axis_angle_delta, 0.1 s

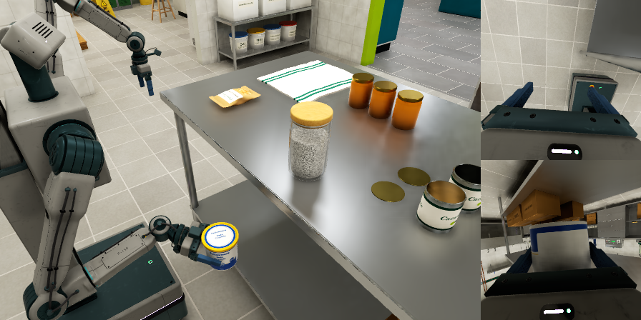R 364 -420 601, 68 -68 -26, 71 71 0, 102. L 451 379 852, 0 0 -100, 0 -100 0, 110. Camera 65 -1079 1459, 41 70 -58, 84 -54 -5

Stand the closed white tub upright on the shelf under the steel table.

right position: 0.1 0.0 -0.2; rotation: -0.70 -0.71 -0.01 0.2; gripper: 9.2
left position: 0.0 0.0 -0.1; rotation: -0.30 -0.93 0.22 0.1
